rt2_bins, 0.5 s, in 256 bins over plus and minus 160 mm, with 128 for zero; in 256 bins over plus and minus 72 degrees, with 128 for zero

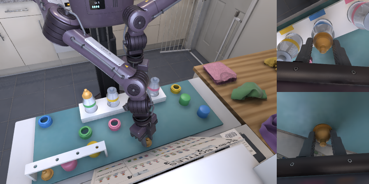R 626 27 32, 21 12 -97, -50 86 0, 29. L 399 48 152, 0 0 -100, 50 87 0, 39. Base. Camera 905 -138 670, -63 26 -73, 35 94 3

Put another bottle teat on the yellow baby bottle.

0 120 126 143 128 128 128 197 128 130 144 128 128 128 164 128 128 128
